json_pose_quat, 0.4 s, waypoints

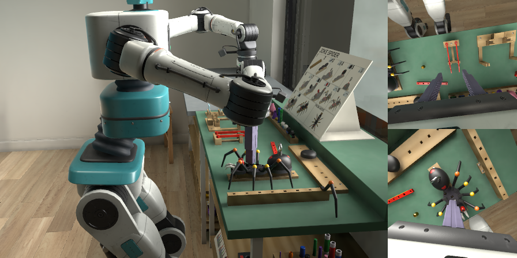R 371 -108 58, 0 0 -100, -66 -75 0, 0. L 410 192 136, 0 0 -100, -2 100 0, 64. Base. Camera 161 -1146 497, 4 95 -31, 100 -5 -2
{"right": {"position": [0.371, -0.108, 0.058], "rotation": [0.000, -0.936, 0.351, -0.002], "gripper": 0.000}, "left": {"position": [0.410, 0.192, 0.136], "rotation": [0.000, -0.010, 1.000, 0.001], "gripper": 0.064}, "base": [0.000, 0.000, 0.000]}

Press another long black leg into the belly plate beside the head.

{"right": {"position": [0.371, -0.108, 0.053]}}
